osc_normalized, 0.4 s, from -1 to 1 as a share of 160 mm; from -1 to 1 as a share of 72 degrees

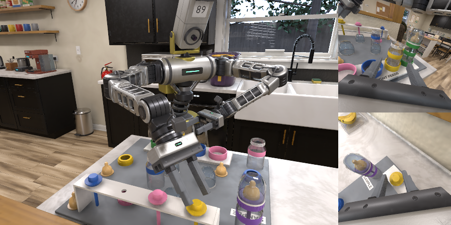R 709 -365 137, 67 14 -73, 20 -98 0, 41. L 324 -128 94, 13 -98 -17, -99 -14 0, 68. Base. Camera 1025 -578 450, -85 41 -33, 45 90 -2

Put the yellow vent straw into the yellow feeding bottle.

[-0.011, -0.010, -0.062, 0.000, 0.000, 0.000, 0.64, 0.000, 0.000, 0.000, 0.000, 0.000, 0.000, -0.23, 0.000, 0.000, 0.000]
